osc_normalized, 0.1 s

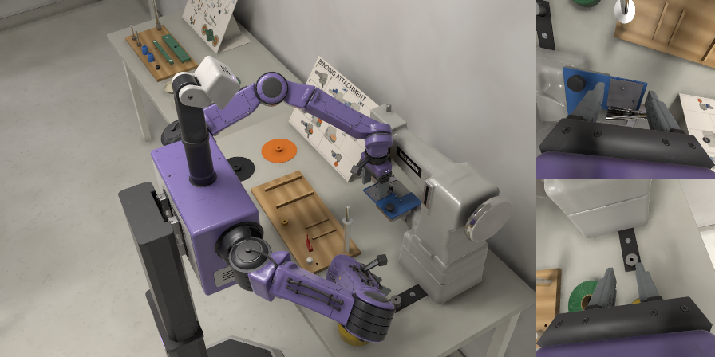R 456 -224 117, 64 3 -77, 4 -100 0, 34. L 589 39 229, 1 0 -100, -9 100 0, 68. Base. Camera -204 -1096 1627, 26 67 -70, 91 -42 -6

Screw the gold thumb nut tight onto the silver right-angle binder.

[0.000, 0.000, 0.000, 0.000, 0.000, 0.000, 0.27, -0.114, 0.039, -0.038, 0.007, -0.008, 0.085, -0.45, 0.000, 0.000, 0.000]
